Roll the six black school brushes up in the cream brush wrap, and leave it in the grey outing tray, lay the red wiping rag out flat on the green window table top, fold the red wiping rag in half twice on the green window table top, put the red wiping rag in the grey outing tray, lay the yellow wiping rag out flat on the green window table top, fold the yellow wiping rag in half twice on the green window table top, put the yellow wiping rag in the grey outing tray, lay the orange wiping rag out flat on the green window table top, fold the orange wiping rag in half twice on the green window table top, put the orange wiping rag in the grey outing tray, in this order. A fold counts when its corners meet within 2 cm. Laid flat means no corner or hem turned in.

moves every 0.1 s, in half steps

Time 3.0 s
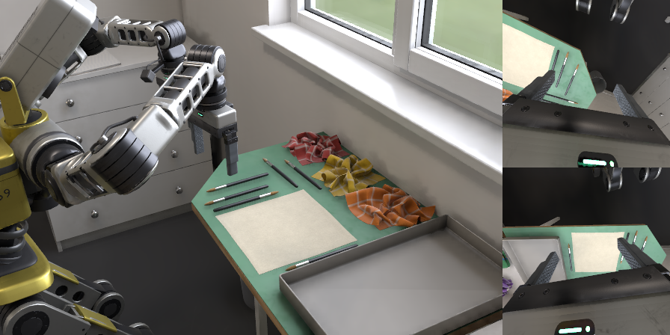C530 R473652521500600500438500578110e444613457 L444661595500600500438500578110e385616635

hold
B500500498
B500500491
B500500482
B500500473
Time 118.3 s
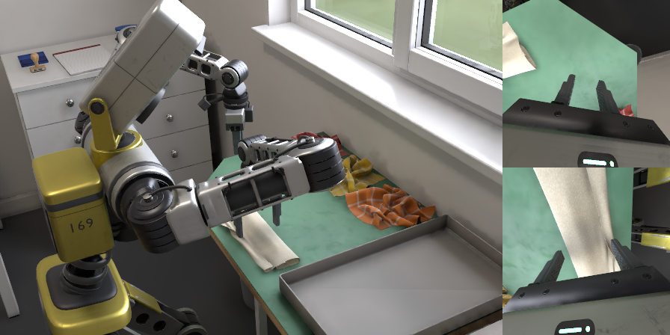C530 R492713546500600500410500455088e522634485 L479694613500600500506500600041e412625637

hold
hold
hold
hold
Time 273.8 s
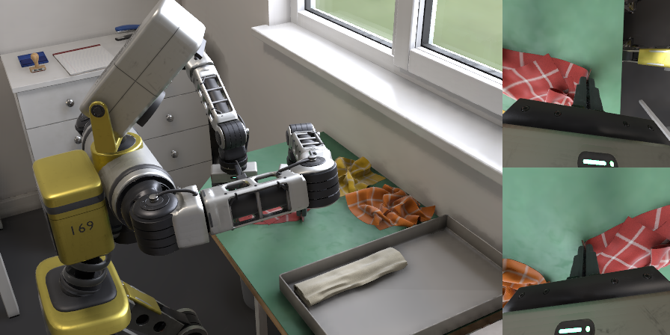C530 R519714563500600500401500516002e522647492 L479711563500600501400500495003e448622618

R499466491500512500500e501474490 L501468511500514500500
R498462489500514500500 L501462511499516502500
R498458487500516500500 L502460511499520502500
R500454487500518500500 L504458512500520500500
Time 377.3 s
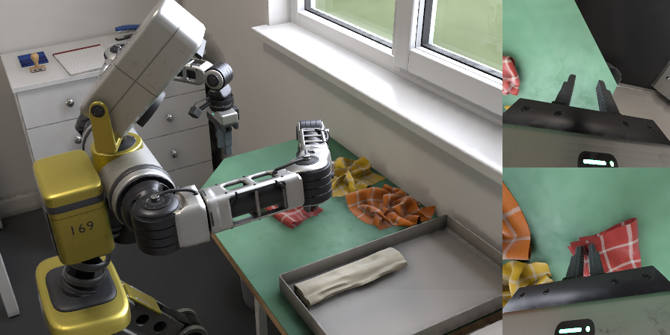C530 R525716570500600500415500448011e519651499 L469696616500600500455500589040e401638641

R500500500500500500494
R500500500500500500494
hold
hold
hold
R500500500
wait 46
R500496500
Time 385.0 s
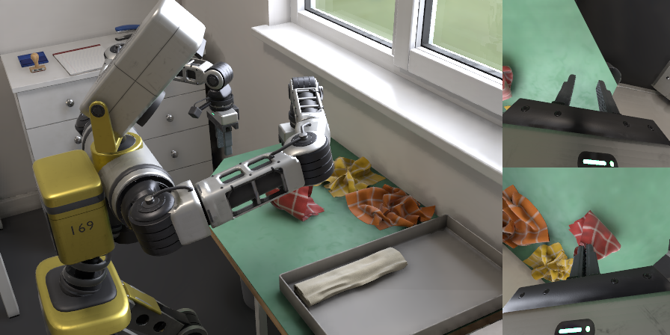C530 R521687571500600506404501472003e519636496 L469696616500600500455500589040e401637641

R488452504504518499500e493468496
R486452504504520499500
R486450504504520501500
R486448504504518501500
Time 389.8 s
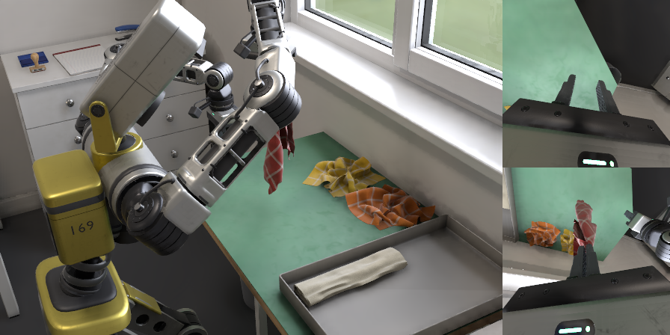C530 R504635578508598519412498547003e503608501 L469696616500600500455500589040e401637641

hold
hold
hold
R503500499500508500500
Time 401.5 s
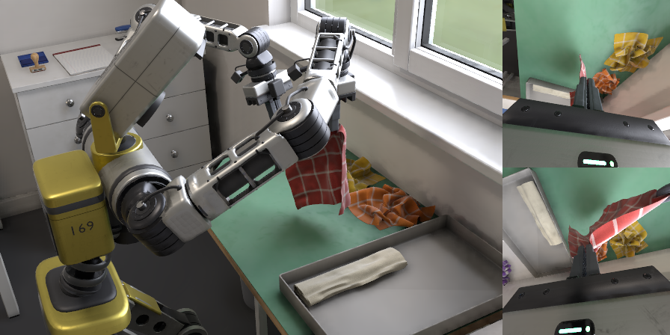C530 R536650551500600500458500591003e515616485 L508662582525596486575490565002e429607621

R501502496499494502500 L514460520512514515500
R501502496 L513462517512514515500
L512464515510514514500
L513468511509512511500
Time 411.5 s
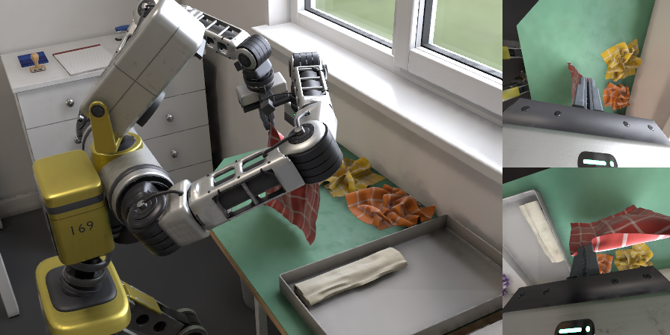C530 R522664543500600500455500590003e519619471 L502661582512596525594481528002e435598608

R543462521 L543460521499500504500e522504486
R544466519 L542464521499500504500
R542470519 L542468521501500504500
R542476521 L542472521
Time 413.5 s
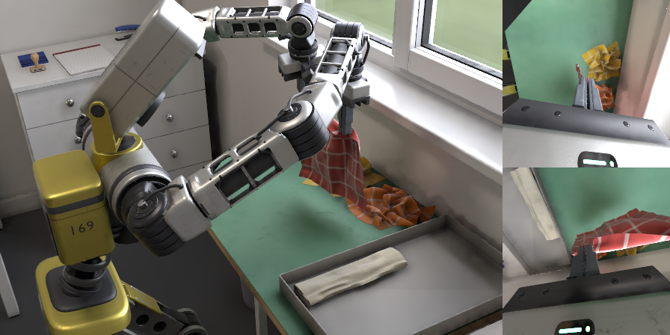C530 R543653554500600500456500590003e515619490 L523649593504597525595489529002e452605597

hold
hold
hold
hold
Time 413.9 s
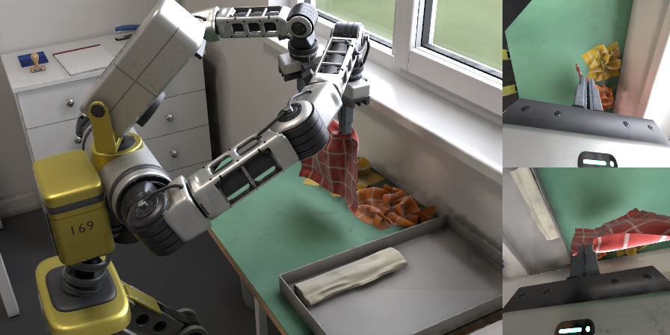C530 R543653554500600500456500590003e515619490 L523649593504597525595489529002e452605597

hold
hold
hold
hold
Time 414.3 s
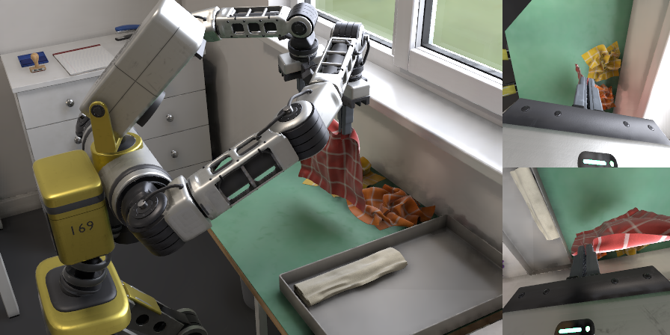C530 R543653554500600500456500590003e515619490 L523649593504597525595489529002e452605597

hold
hold
hold
hold
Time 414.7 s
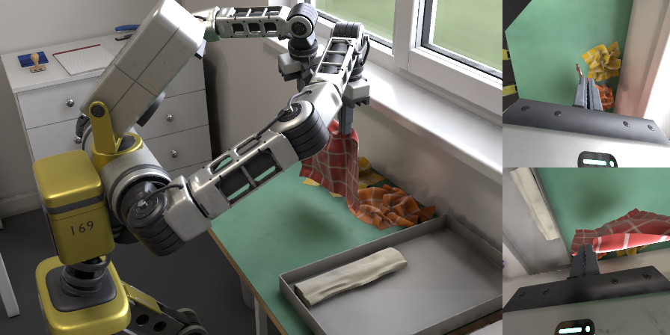C530 R543653554500600500456500590003e515619490 L523649593504597525595489529002e452605597

hold
hold
hold
hold
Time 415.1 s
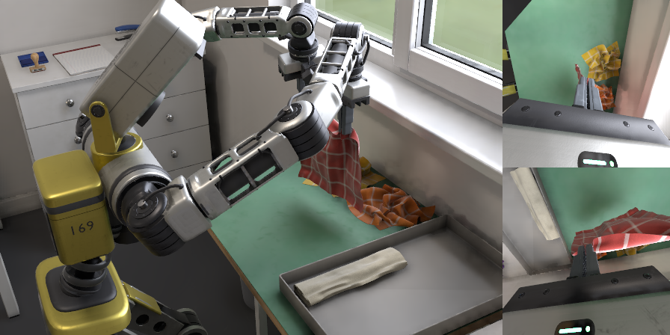C530 R543653554500600500456500590003e515619490 L523649593504597525595489529002e452605597

hold
hold
hold
hold
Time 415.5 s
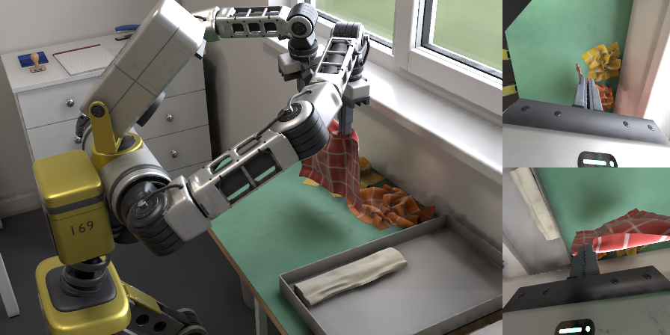C530 R543653554500600500456500590003e515619490 L523649593504597525595489529002e452605597

hold
hold
hold
hold
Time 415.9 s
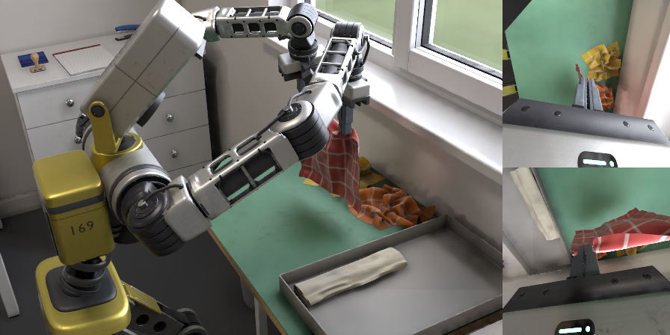C530 R543653554500600500456500590003e515619490 L523649593504597525595489529002e452605597

hold
hold
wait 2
R504516501 L509516503
R509532505 L518532508
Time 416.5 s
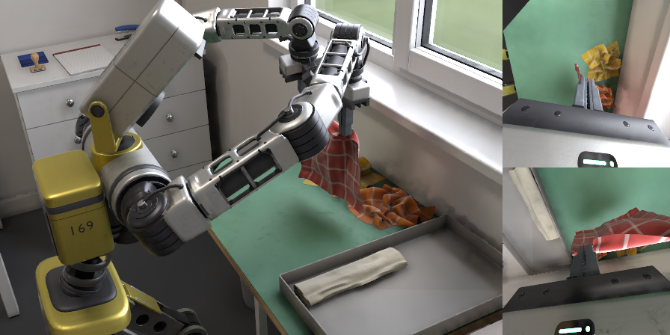C530 R544655554500600500455500590003e515619490 L524651593503597525595489529002e452606597

R516540508 L522540510
R520536509 L520534511
R516528508 L516528510
R507524504 L507524504
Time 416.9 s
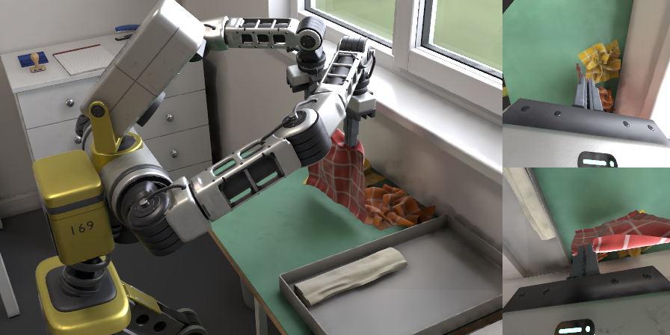C530 R547662556500600500456500590003e517624492 L528658595503597525595489529002e456610597

R475526487e510498465 L475526487e481488519
R439534469e517494432 L439532469e457472534
R417542459e519500420 L417542459e449470539
R413552458e516510427 L413554458e454478535
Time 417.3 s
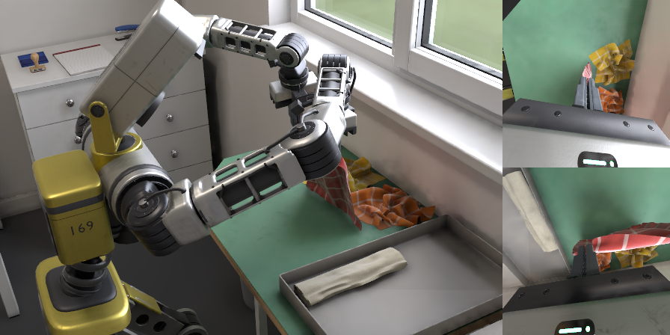C530 R534670549501600500455500590003e520623481 L515666589504597526595488529002e449606603

R415562458e512514439 L415562458e463486528
R417566459e509516448 L419566460e472492520
R428556465e507514462 L429558465498500499500e480494516
R442544472e505512474 L442546472497500497500e483494513
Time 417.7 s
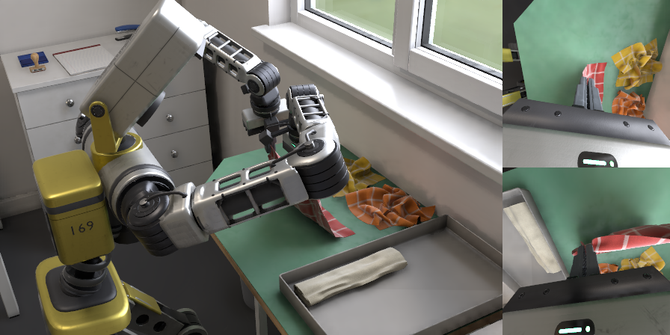C530 R518683541501600500455500590003e522626470 L499679581505597525595488529002e442604608

R453536478e502510482 L451538475497500497500e487496508
R455536478e503510484 L455538478499500496500e490498505
R457534477e503510486 L457538479499502496500e492498504
R458534479e503510491 L458538479498502495500e495496502
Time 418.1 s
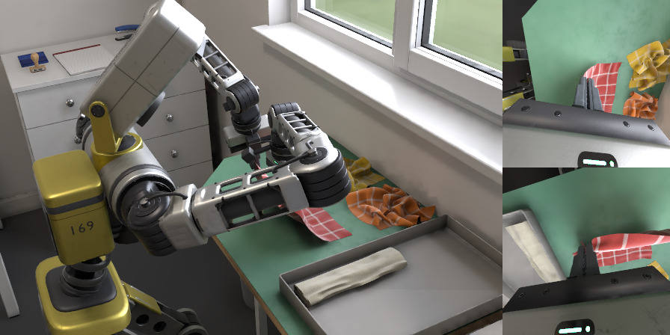C530 R509690536501600500456500590003e522628466 L490687576509597524595485528002e440603609

R462536481e503510492 L462540481498500495500
R463536483 L463540483498500495500
R466536482 L465540484499502496500
R467536485 L467540485499502496500
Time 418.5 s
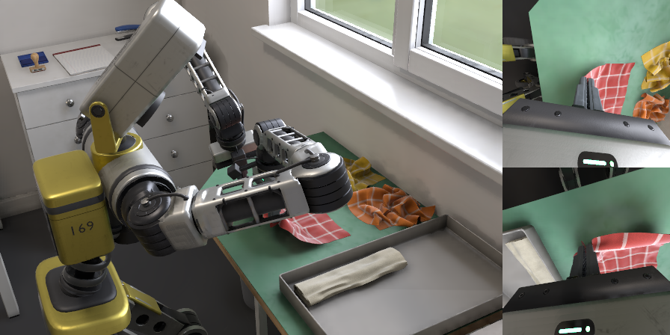C530 R501698532500600500456500590003e523631465 L482696572513596523594481528002e440603609

R471538486 L470542483498500495500
R473538487 L471542486498500493500
R473538487 L475542487e520502484
R475538487 L477542488499502496500
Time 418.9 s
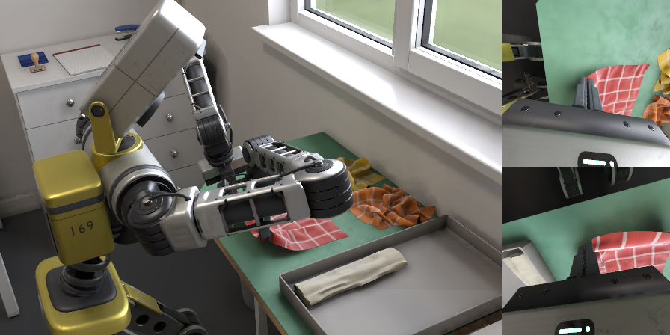C530 R495706530500600500456500590003e524634465 L476705569517596522593477528002e444604606

R479538488 L479542488498500493500
R480540491 L480544491498500493500
R487532495 L487534494
R493520502 L496522494
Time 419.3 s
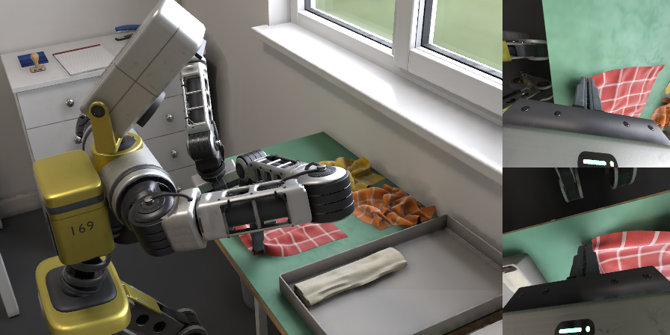C530 R492714528500600500455500590003e525638467 L473713567520596521593474528002e449607603

R496512505 L499514496
R498510506 L501510498
R499510504 L503510499
R499510504 L501512496
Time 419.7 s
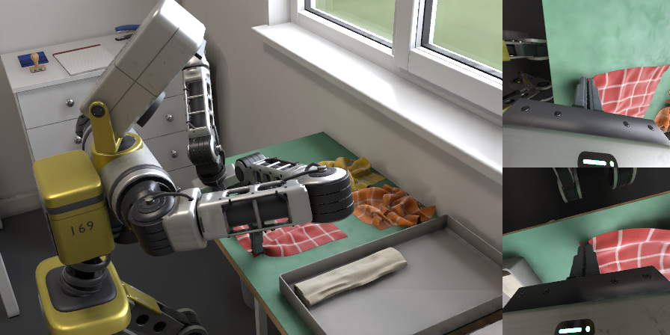C530 R491716529500600500456500590003e525640469 L473715567520596521593474528002e452609602

R499508504
hold
L502500501
hold
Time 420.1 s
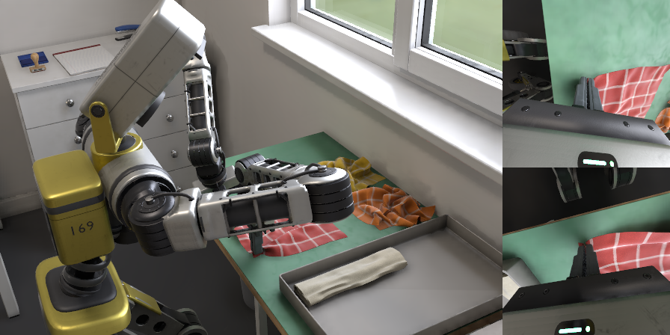C530 R491717530500600500456500590003e525640470 L473716567520596521593474528002e453610602

hold
hold
R497500503 L496500505e506496502
R495502509 L492500510
R492504512 L492502512
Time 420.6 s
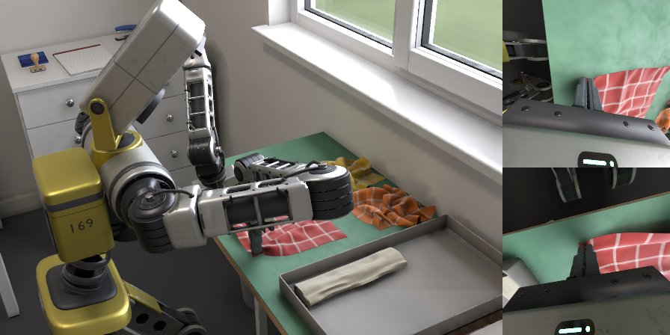C530 R490717530500600500455500590003e525639471 L473716567520596521593474528002e453609602

R491504514 L491504514
R491500514 L491500514
R492502512 L492500512
R496506507 L496500507
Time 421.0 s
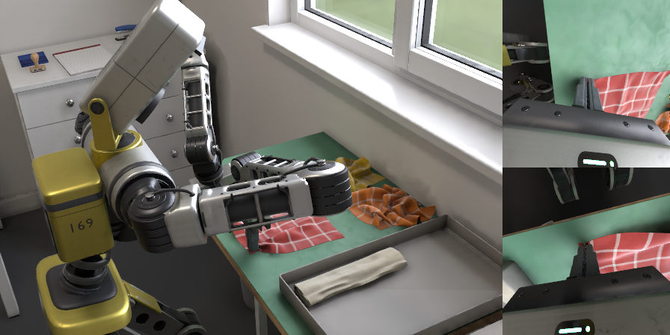C530 R489717533500600500456500590003e525640475 L471716570520596521593474528002e451609605

R499510502500500500510
R504508495
R505506491500500500509 L500502500498500499512
R505506487 L496502499489492502500e484516535
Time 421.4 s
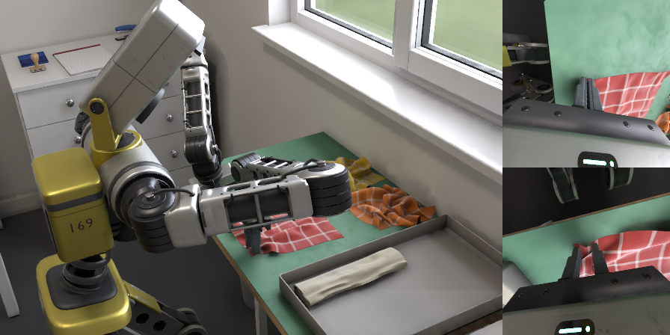C530 R489718533500600501455500590022e525641474 L471717570520596521593474528009e451609605

R505506485499500502508 L489504494479486506519e472534564
R505506485 L484502492479488512500e470538564
R503506486498500499508 L480500489485494518500e480534546
R503506484 L480500489488498521500
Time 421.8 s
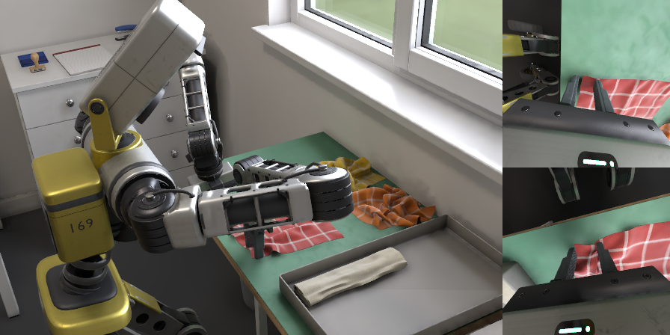C530 R490718530500600501455499590039e525641471 L467717569511599509592486538028e446616617

R503506486498500499509 L482500492489500520500
R505506485 L489500494494500513500
R503506486497500501508
R505506485
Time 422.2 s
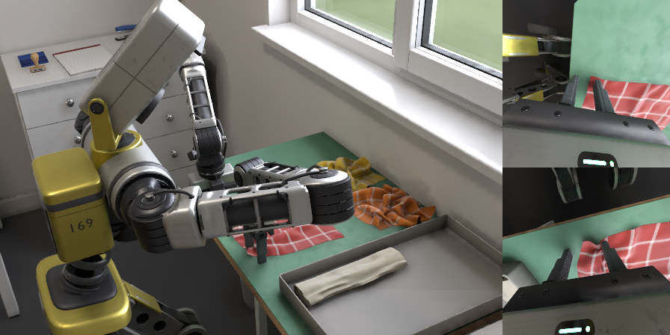C530 R490718528500600501456499590056e526641468 L465717568501600504592497538028e445618619

R503506486
hold
R502504494496500499494 L500498500500500500503
R501496496 L502492501498498499500
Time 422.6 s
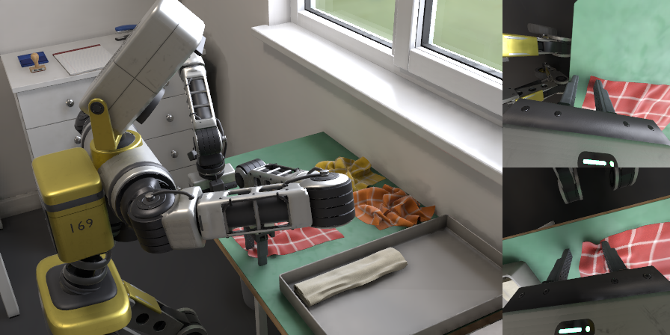C530 R491718527499600501456499590056e525641467 L465717568501600505592497538031e445618619

R501486496498500499489 L504484501497496501500
R501474498 L503478503496494501500
R500468500500500500495 L505474504496492501504
R500470500 L503476503496492501500
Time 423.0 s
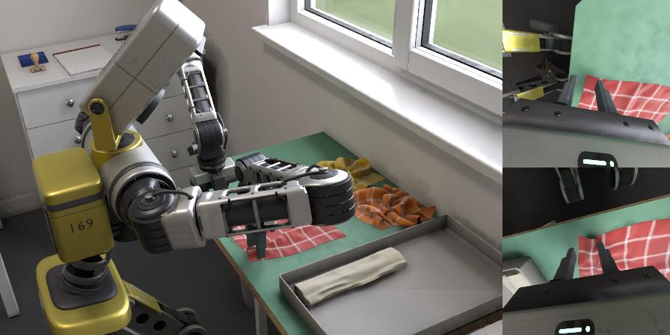C530 R491713526500600500456499590040e525638466 L466713568501600502591498542035e441616621

R500476500 L504480501496494501500
R500486500 L502488501
hold
hold
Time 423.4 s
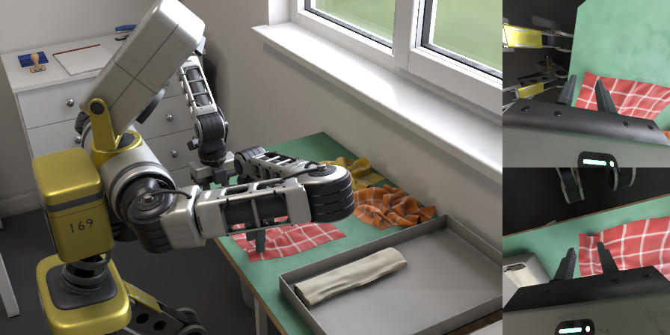C530 R491710526500600500456500590040e525636465 L466710568501600500589500545035e438616623

hold
R497508503 L507498504500510500500
R493516508 L513496511500520500500
R492522512 L516494514500524500500
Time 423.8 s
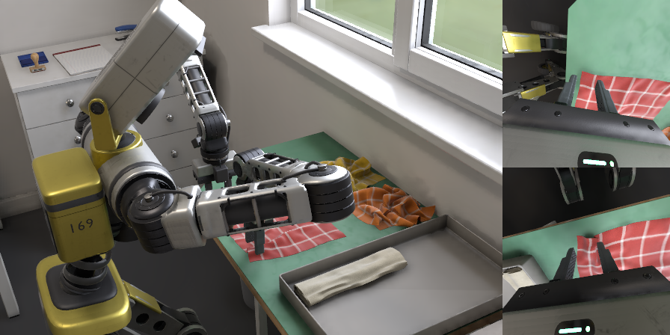C530 R490712527500600500456500590040e525637467 L468709570501600500593499536035e437616623

R491526514500498500497e502506526 L518494517500526500500
R492524512 L520494515502526501500
R492520510 L523494519502524501500
R496514505 L528492518500524500500
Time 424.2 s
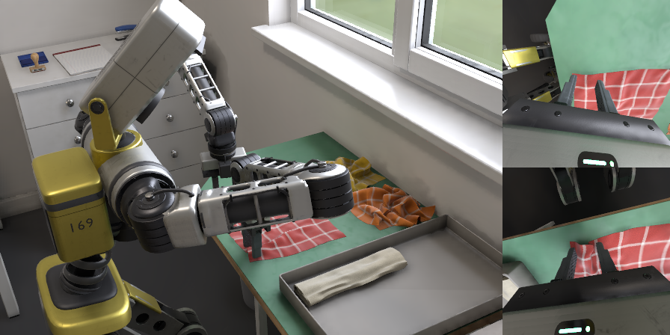C530 R488717530499600500455500589037e525639471 L473708573500600500598500518035e436617625

R499510502 L530490519500524500500
R500508500 L531490519500526500500e500502500
R500508500501500498508 L534492518500526500500
R501506496 L538492517500524500500
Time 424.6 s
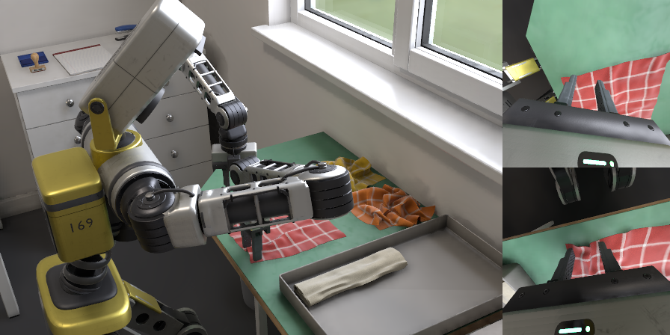C530 R488718530500600500455500589045e525640472 L479706577500600500600500499035e436618625

R503504492500500500507 L541492516500524500500
R503504491 L542492514500524500500
R503504491499502502507 L544492513500524500503
R505504491 L545494509500526500500
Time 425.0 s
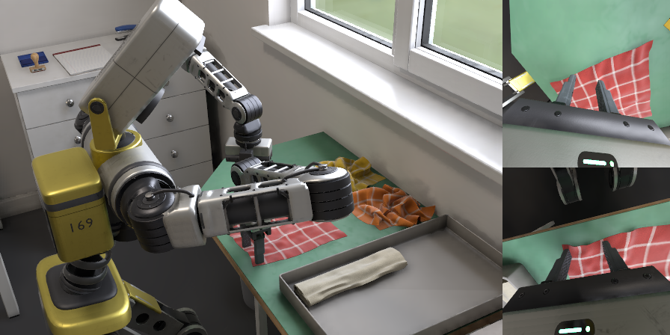C530 R489718528500600500456500590059e525640471 L489704580500600500598500482038e439621625

R505506491500500500507 L547496505500526500500e524506485
R504504489 L550496502501524498500
R504504489 L551496500501524498500
L549498498500524500500
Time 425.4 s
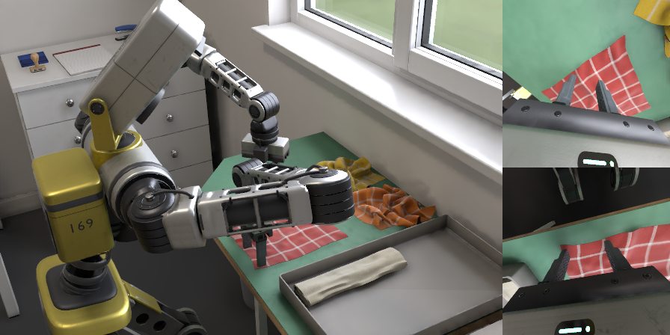C530 R490718527500600500455500590065e525640468 L499703581500600500593500464038e444623622

R501504498500500500496 L548502495500524500500
R500498500 L547502491501524498500
R499488502500500500496 L544504488501526498500
R498480506 L543504485500526500500
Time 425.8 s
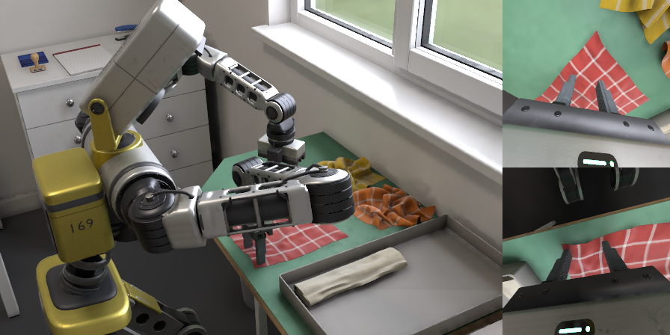C530 R490716527500600500456500590058e525640468 L509704579500600500585500447038e451626618

R495474513500500500497 L541506484500524500500e531510472
R495476521 L537508483500524500500
R493480527500500500496 L534508480501524498500
R491486533 L531510479501524498500
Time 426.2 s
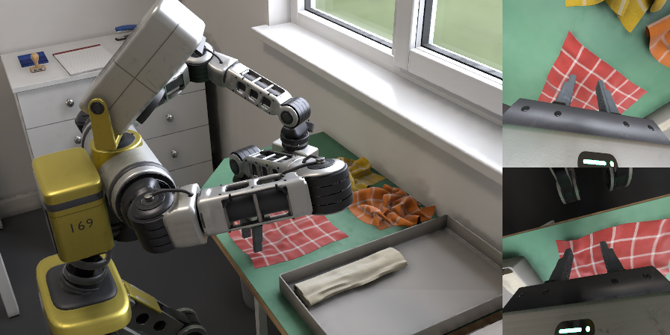C530 R488712532500600500456500590051e525637472 L517705575500600500574500433038e457629612

R490490537500500500497 L529510478500524500500
R490494537 L524510479500526500500
R490498535499500502496 L520512479500526500500
R491500533 L517512481501524498500
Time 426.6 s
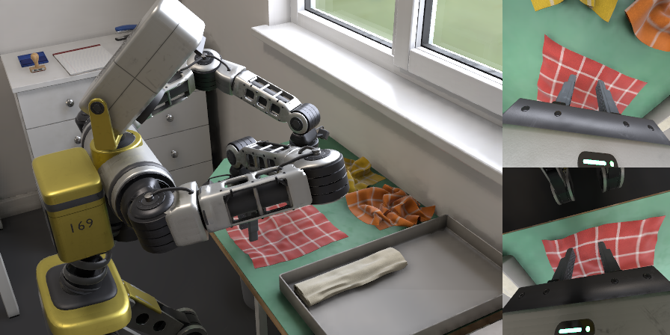C530 R486711539500600500455500590044e524637480 L522708571500600500560500420038e462633607

R492502531500500500496 L515512482501524498500
R494504525e492494529 L512510483500524500500
R495504520e495496520 L510508484500522500500e510504484
L506504489498514499500
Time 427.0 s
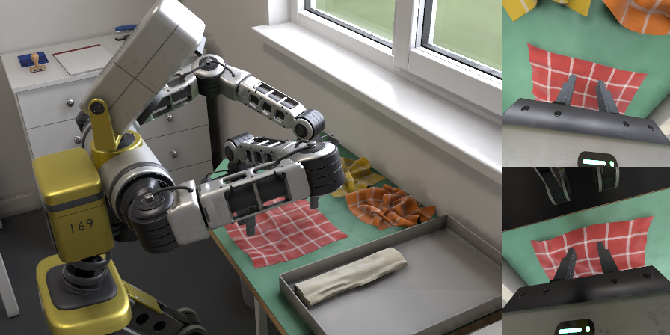C530 R485711544500600500456500590040e523637486 L524710567500600500546500411038e465636604

R499500504
hold
hold
R501506498 L500508500
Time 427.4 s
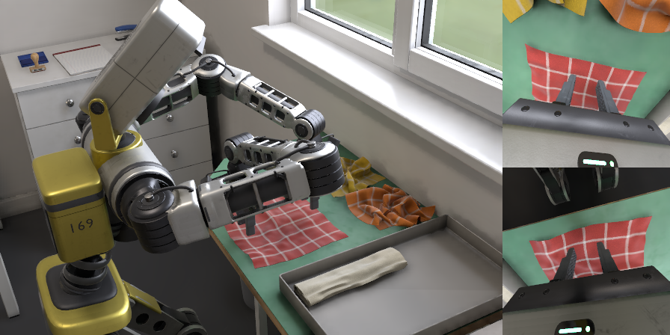C530 R485711545500600500455500590040e523637486 L524710567500600500545500411038e465636604

R501512498 L501516498
R501518498 L501524496
R501520498 L501524496
R501518498 L499524496
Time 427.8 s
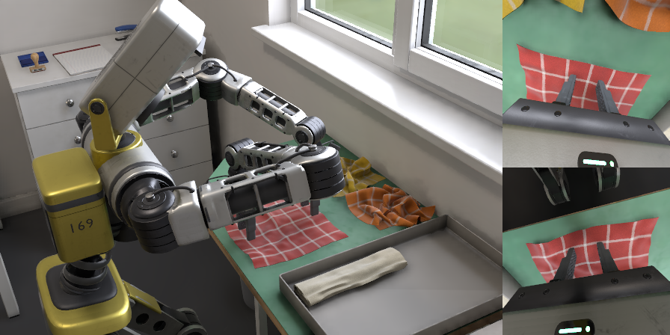C530 R485715544500600500456500590040e523639487 L524714566500600500545500411038e466638603

R501516498 L501520496
R499512497 L501514498
R500510500 L500512500
R500510500 L500510500
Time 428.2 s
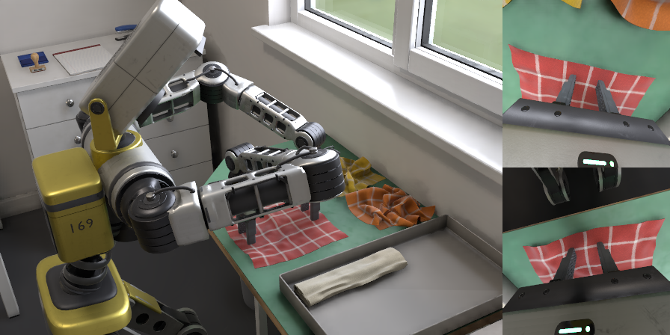C530 R485718544500600500455500590040e523640487 L524718566500600500545500411038e466640603

R500510500 L500508500
L500504500
hold
R500504500500500500494 L500504500500502500495
hold
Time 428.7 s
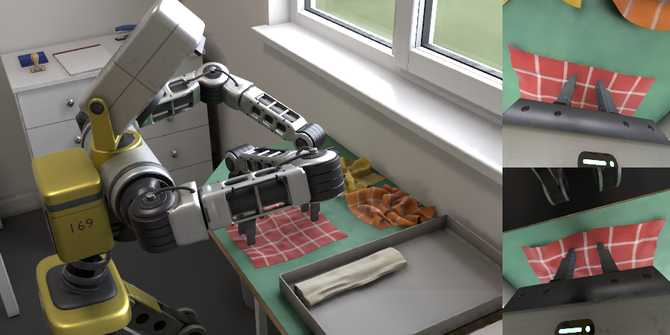C530 R485718544500600500455500590035e523641487 L524718566500600500545500411034e466641603

L500504500500500500500
hold
hold
R501506498500500500494 L500504500500500500494
hold
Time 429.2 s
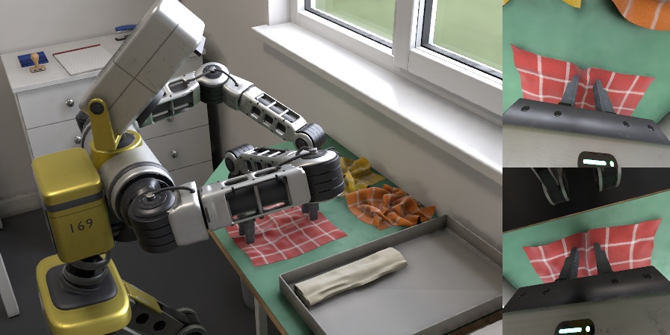C530 R485718544500600500455500590028e523641487 L524718566501600500545500411028e466641603

hold
R500504500500500500495 L500504500499500502495
hold
hold
